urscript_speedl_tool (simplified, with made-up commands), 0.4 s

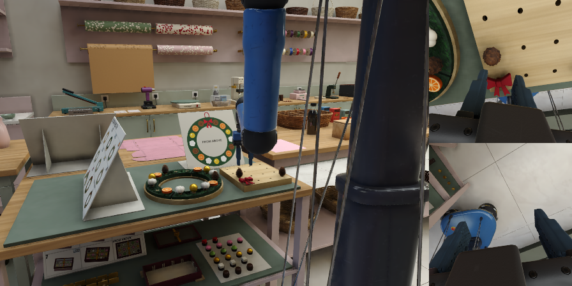R 710 255 1303, 0 100 0, 100 0 9, 94. L 114 355 1126, -1 100 0, 100 1 3, 37. Base. Camera 466, 0 24 97, 100 1 0

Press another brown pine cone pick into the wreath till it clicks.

right: speedl(in_tool([0.000, 0.000, 0.000, 0.00, 0.00, 0.00]), a=5)
right: rq_move(0)
left: speedl(in_tool([0.034, 0.227, 0.005, 0.00, -0.01, -0.58]), a=5)
left: rq_move(155)
set_base([0.000, 0.000, 0.000])
